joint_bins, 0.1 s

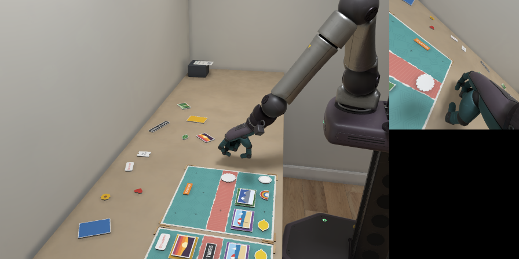R joints -75 41 -32 116 -61 10 107, 423 287 818, 0 -6 -100, 100 6 0, 19, tips 16 22 106, 17 70 107, 6 43 73, -10 40 65, -21 39 59. Torso joints 635. Base. Camera 169 1287 1439, 33 -83 -45, -93 -37 -2

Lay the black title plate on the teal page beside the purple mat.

148 130 138 118 133 133 112 54 128 128 129 128 130 128 128 128 128 128 128 128 128 128 129 128 128 128 128
